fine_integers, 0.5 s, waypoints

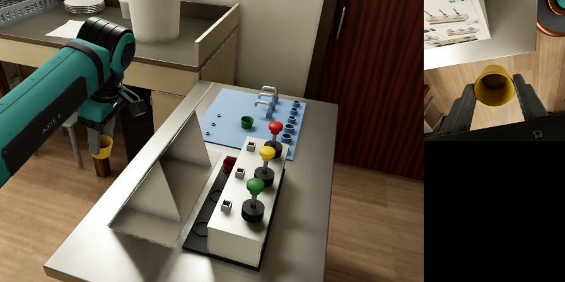R 530 22 296, -1 21 -98, -100 -5 0, 48. Base. Camera 9 -382 748, 78 23 -58, 31 -95 3
53019,2152,29588,-21678,20629,2290,4812,0,0,0

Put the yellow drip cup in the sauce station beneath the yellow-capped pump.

60661,-9515,32605,-20677,20675,2923,4229,3,-8,0
